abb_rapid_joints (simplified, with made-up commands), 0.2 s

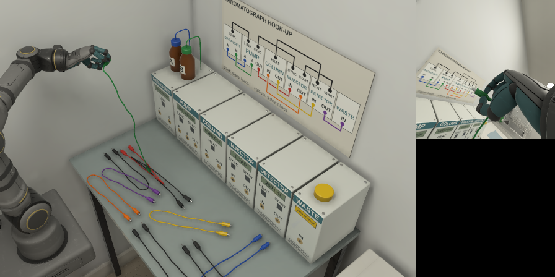R joints -12 -11 34 100 99 -81 -75, 432 135 463, 72 -32 -62, 41 -52 75, 1, tips 14 29 90, 15 48 92, 6 38 52. Torso joints 536. Base. Camera 21 -898 1163, 44 59 -68, 79 -61 -1
MoveAbsJ [-12.1,-11.3,34.3,100.5,98.7,-80.6,-75.0], v10, fine, tool0;
g_MoveTo 1.3;
Set_thumb [14.2,29.0,90.1];
Set_index [15.3,48.0,91.6];
Set_middle [5.7,37.8,52.4];
Set_torso [536.5];
Set_base [0.0,0.0,0.0];

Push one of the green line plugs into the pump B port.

MoveAbsJ [-12.4,-4.9,36.1,83.8,104.5,-90.3,-69.4], v400, fine, tool0;
g_MoveTo 0.0;
Set_thumb [16.3,42.4,83.0];
Set_index [18.4,35.3,83.7];
Set_middle [5.7,37.8,52.3];
Set_base [0.0,0.1,0.0];
